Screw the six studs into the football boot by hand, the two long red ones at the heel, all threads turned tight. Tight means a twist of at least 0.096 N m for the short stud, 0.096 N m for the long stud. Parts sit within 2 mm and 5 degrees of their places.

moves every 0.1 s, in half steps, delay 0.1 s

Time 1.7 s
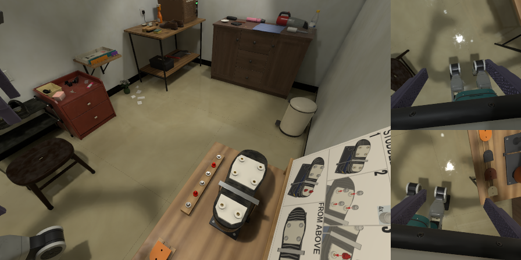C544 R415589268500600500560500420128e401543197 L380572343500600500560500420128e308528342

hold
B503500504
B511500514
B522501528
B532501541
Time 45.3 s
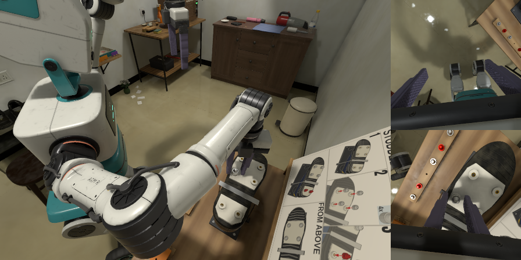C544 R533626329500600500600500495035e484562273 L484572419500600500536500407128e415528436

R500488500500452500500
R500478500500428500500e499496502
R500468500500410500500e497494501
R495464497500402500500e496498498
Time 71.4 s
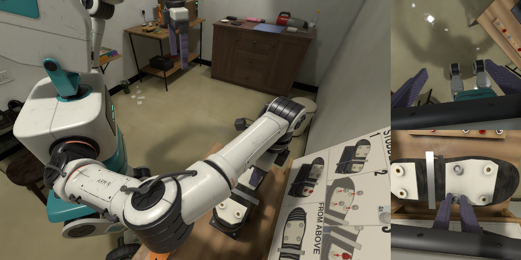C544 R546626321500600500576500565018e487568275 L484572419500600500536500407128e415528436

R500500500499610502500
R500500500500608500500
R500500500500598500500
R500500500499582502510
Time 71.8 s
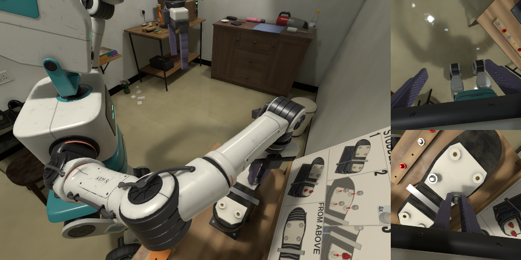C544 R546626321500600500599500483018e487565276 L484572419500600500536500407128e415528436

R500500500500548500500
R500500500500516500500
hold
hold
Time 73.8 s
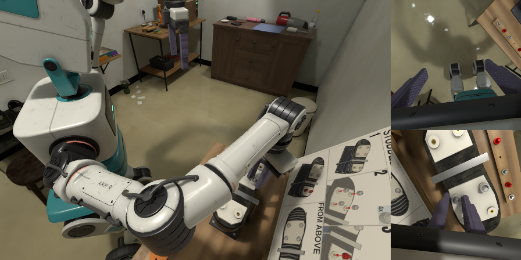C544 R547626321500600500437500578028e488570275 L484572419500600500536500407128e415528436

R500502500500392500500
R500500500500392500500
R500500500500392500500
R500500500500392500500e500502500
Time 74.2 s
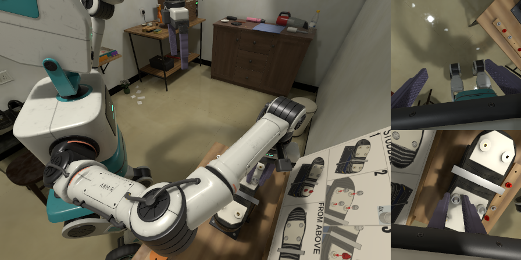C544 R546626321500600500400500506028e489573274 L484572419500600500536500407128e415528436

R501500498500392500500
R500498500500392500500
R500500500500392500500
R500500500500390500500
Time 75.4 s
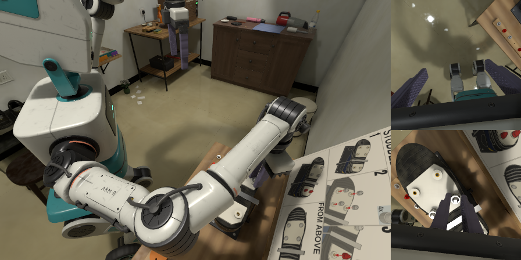C544 R547626321500600501523501403018e490575274 L484572419500600500536500407128e415528436

hold
hold
hold
R500500500500534500492
R500500500500570500500
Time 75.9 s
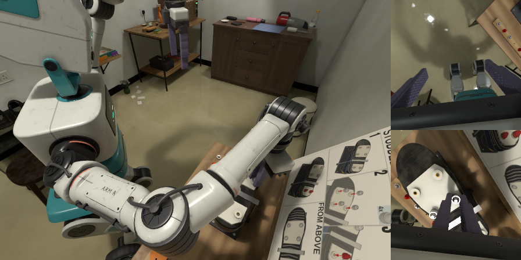C544 R547626321500600500513500401018e490575274 L484572419500600500536500407128e415528436

R500500500500590500500e499490502
R500500500500602500500
R500500500500608500500
R500500500499608502500
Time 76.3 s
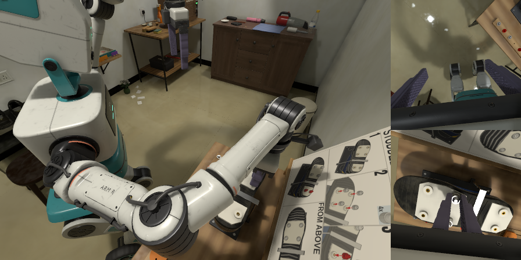C544 R547626321500600500433500426018e489574274 L484572419500600500536500407128e415528436

R500500500499608502500
R500500500500608500500e496488500
R500500500500608500500
R500500500500610500500
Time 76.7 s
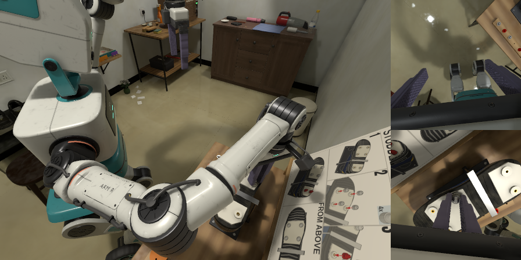C544 R546626321500600500400500500018e489572274 L484572419500600500536500407128e415528436

R500500500500610500500
R500500500500608500500
R500500500500608500500e497490501
R500500500499608502500
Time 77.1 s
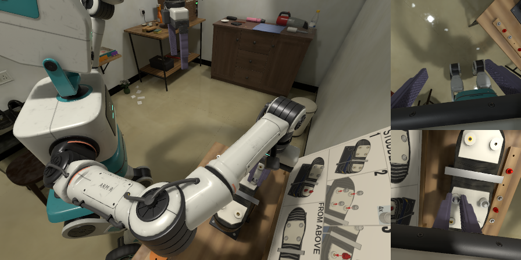C544 R546626321500600500426500567018e488571274 L484572419500600500536500407128e415528436

R500500500499608502500
R500500500500610500500
R500500500498610499500e496490500
R500500500500608500500
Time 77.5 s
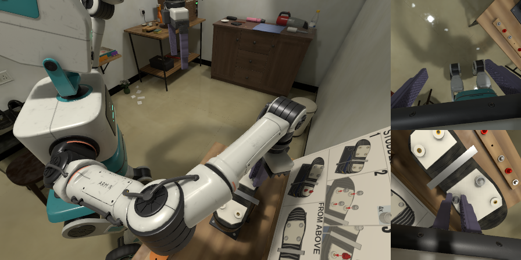C544 R546626321500600500511500599018e488569275 L484572419500600500536500407128e415528436

R500500500500608500500
R501500498499608502500e495488504
R500500500500608500500
R501500498498608499500
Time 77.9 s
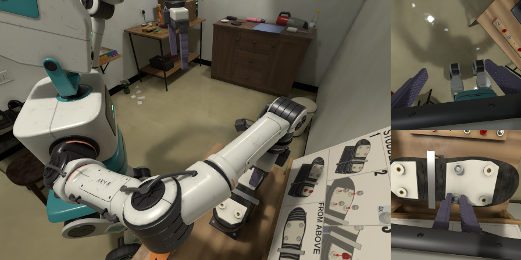C544 R546626321500600501574499567018e487567275 L484572419500600500536500407128e415528436

R501500498499608502500
R501500498499608502500
R501500498497596501500
R500500500498578499510e497486505
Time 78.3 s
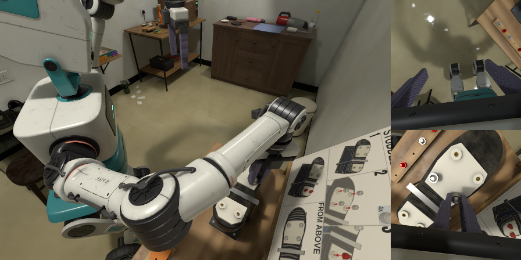C544 R546626321500600500600500494018e487566276 L484572419500600500536500407128e415528436

R500500500500546500500
hold
hold
R500500500500494500500
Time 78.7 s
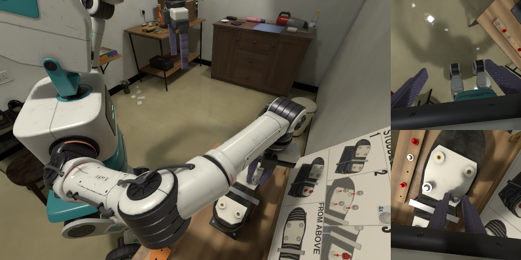C544 R547626321500600500597500474028e486565276 L484572419500600500536500407128e415528436

R500500500500466500500
R500500500500434500500
R500502500500412500500
R500500500500398500500
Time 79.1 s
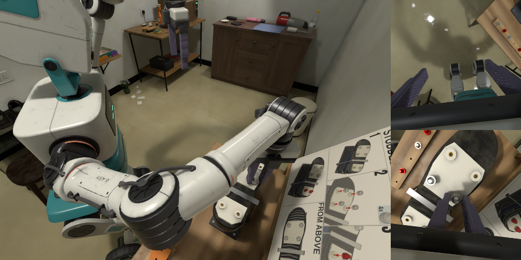C544 R546626321500600500596500528028e487566276 L484572419500600500536500407128e415528436

R500500500500392500500
R499500497500392500500e501504498
R500500500501392498500
R500500500501392498500
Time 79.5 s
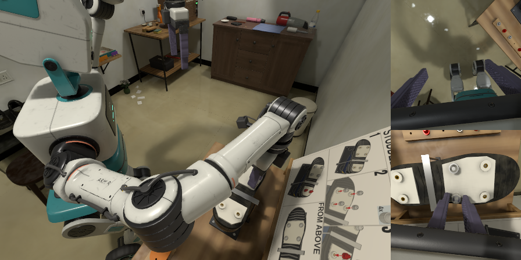C544 R546626321500600500553500585028e488568275 L484572419500600500536500407128e415528436

R500502500500392500500
R500500500500392500500
R500500500500392500500e501504498
R500500500500390500500
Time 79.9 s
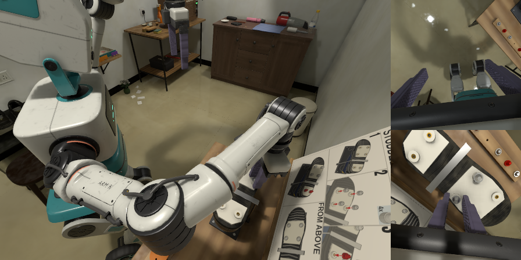C544 R546626321500600500473500596028e488570275 L484572419500600500536500407128e415528436

R500500500500390500500
R500500500500392500500
R500500500500392500500
R500500500502392501500e500502500
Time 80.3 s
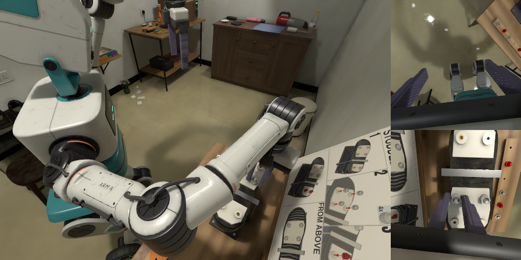C544 R546626321500600500406500534028e489572274 L484572419500600500536500407128e415528436

R500500500502392501500
R500500500500392500500
R500502500500392500500
R500500500500392500500
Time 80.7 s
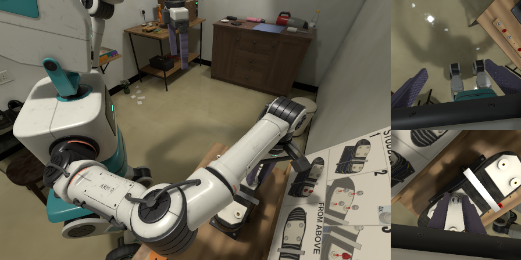C544 R546626321500600500407500463028e489573274 L484572419500600500536500407128e415528436

R500500500500392500500e500502500
R500500500500390500500
R500500500500390500500
R500500500500394500494
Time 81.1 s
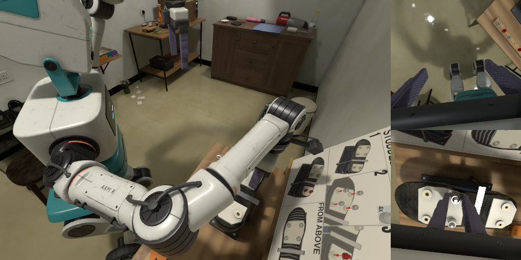C544 R546626321500600500466500406028e490574274 L484572419500600500536500407128e415528436

R500500500500406500500
R500500500500422500500e500498500
R500502500500454500500
hold
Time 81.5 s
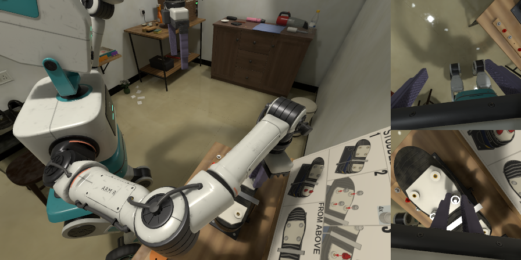C544 R546626321500600500522500402022e490575274 L484572419500600500536500407128e415528436

hold
R500498500500500500491
hold
hold
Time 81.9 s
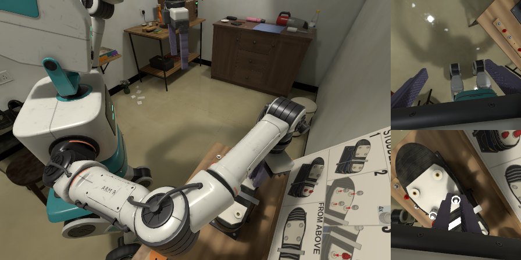C544 R546626321500600500523500403018e490575274 L484572419500600500536500407128e415528436

hold
R500498500500502500492
R500498500500506500500
R500498500500532500500
R500498500500562500500
R500498500500586500500
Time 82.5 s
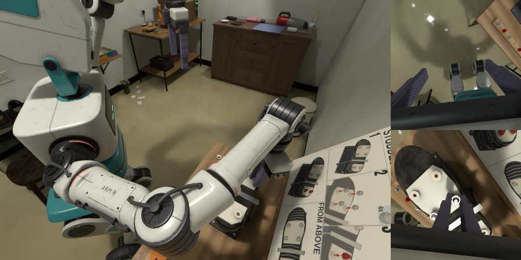C544 R546626321500600500505500400018e490575274 L484572419500600500536500407128e415528436

R500498500500600500500
R500498500500606500500e496490500
R500498500500606500500
R500498500500606500500
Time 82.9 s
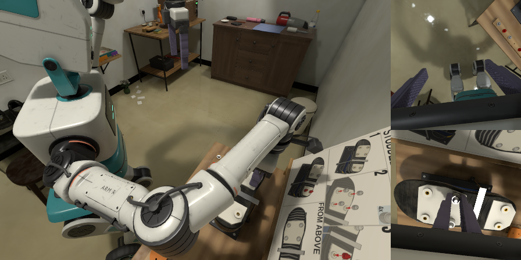C544 R547626321500600500427500431018e489573274 L484572419500600500536500407128e415528436

R500498500500606500500
R500498500500606500500
R500498500500608500500e497490501
R500498500500608500500
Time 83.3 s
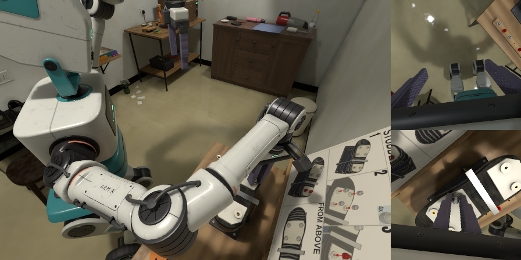C544 R546626321500600500400500496018e489572274 L484572419500600500536500407128e415528436

R500498500499606502500
R500498500499606502500
R500498500500606500500e497488501
R500498500500606500500
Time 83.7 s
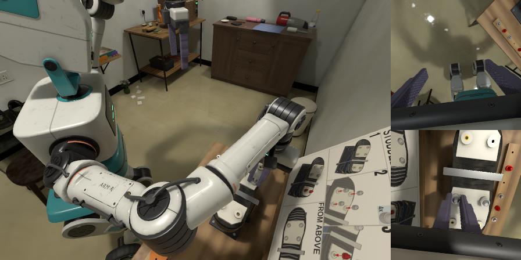C544 R546626321500600500429500571018e489571274 L484572419500600500536500407128e415528436

R500498500500608500500
R500498500500608500500
R500498500500606500500
R500498500500606500500e496488503
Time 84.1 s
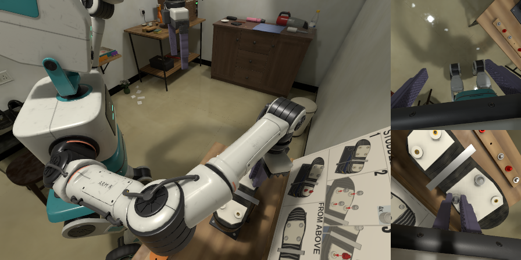C544 R546627321500600500514500599018e488570275 L484572419500600500536500407128e415528436

R500498500500606500500
R500498500500606500500
R500498500499606502500
R500498500499600502500
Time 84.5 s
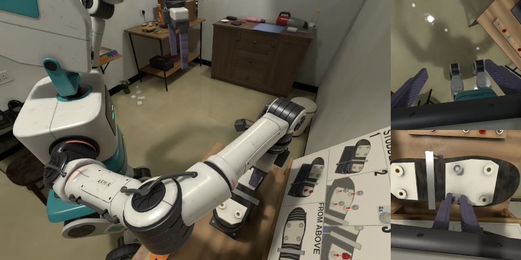C544 R546627321500600500582500558018e488568275 L484572419500600500536500407128e415528436

R500498500500594500500e495486504
R500498500500584500500
R500498500500574500500
R500500500500564500500
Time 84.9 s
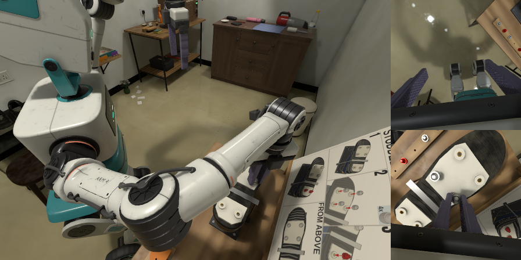C544 R546626321500600500600500498018e487566275 L484572419500600500536500407128e415528436

R500500500500554500500
R500500500499532502500
hold
hold
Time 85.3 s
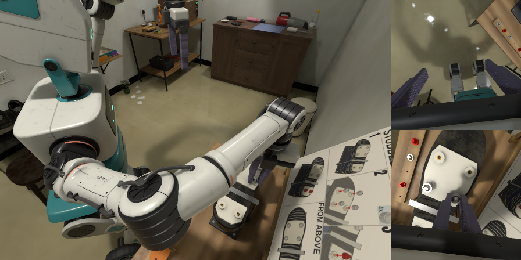C544 R546626321500600500596500473018e487565276 L484572419500600500536500407128e415528436

R501500498500500500517
hold
hold
hold
hold
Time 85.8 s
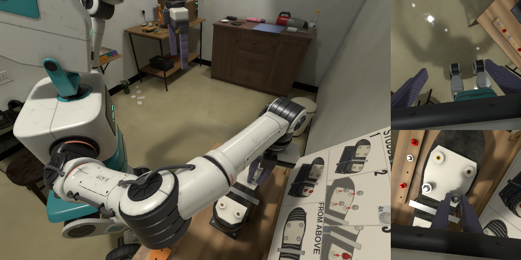C544 R547626321500600500596500472035e487565276 L484572419500600500536500407128e415528436

hold
R499500502500496500500
R499494502500476500500
R500488500500450500500
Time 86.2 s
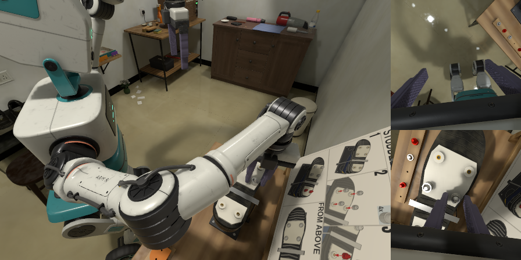C544 R547625321500600500599500486035e487565276 L484572419500600500536500407128e415528436

R500478500500424500500
R500468500500406500500
R494462504500398500500e497490505
R488462510500396500500e497488505
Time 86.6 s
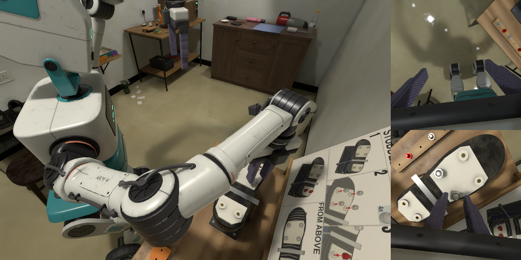C544 R546618321500600500584500555035e487565277 L484572419500600500536500407128e415528436

R477470519501396498500e496492498
R466480527500396500500
R458488534500396500500
R450496540500398500500
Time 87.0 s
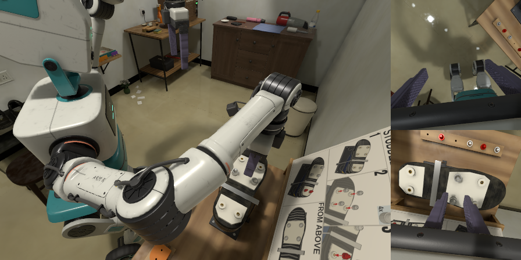C544 R538614328500600500519500598035e486564276 L484572419500600500536500407128e415528436

R448500541500398500500
R448500541502396501500e500500500
R448504541501396503500e500500500
R450510542501398503500e504504505
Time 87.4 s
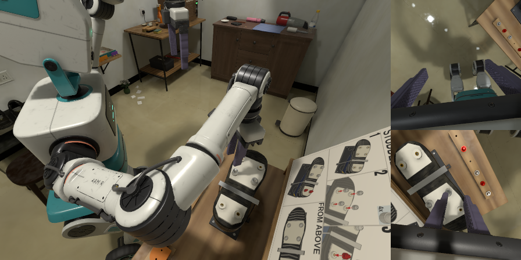C544 R527615336500600500451500587035e486564276 L484572419500600500536500407128e415528436

R452520541502398501500
R454530537502396501500
R459540531500396500500
R467550526500398500500e512522504
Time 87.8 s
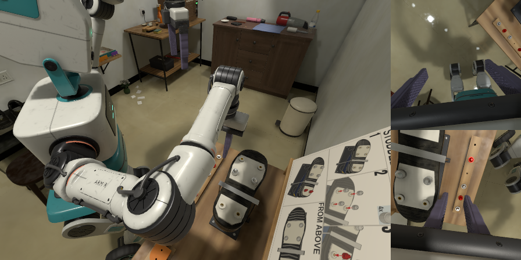C544 R517621344501600500403501525035e488568276 L484572419500600500536500407128e415528436

R477558519501398503500e511524501
R482562513501398503500e512530499
R489564508502396501500e511534497
R495566504502400501500e509536496
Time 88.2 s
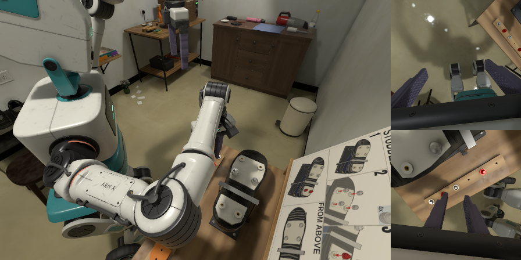C544 R513635348500600500414500448035e491574276 L484572419500600500536500407128e415528436

R499564502500416500500e508532497
R499558502500438500500
R500548500500466500500
R500540500
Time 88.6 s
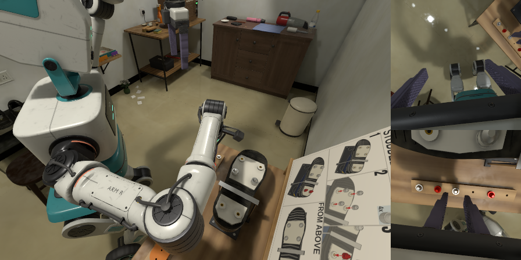C544 R513648348500600500448500414035e492580276 L484572419500600500536500407128e415528436

R500526500
R500514500
R498506499
hold
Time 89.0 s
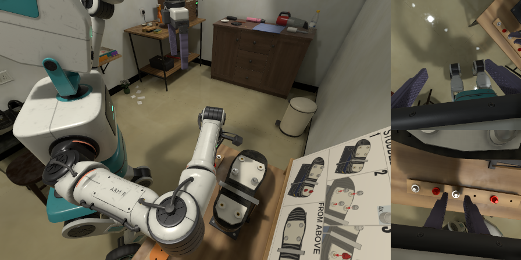C544 R513652348500600500449500414035e493582276 L484572419500600500536500407128e415528436

R501500498
hold
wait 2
R500504500
R502510501
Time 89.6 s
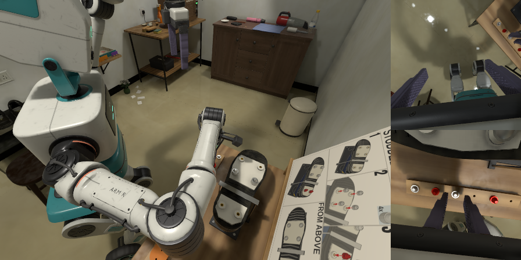C544 R513652348500600500448500414035e493582276 L484572419500600500536500407128e415528436

R502518501
R499524502
R499528502
R500528500
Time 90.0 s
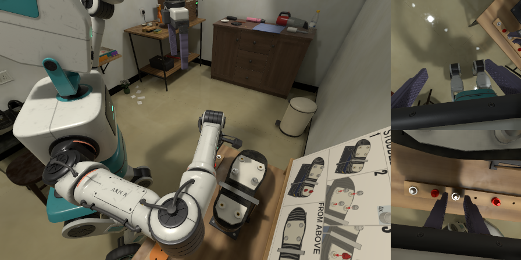C544 R513656348500600500448499414035e493584276 L484572419500600500536500407128e415528436

R500520500
R500512500502500501478
R500506500
hold
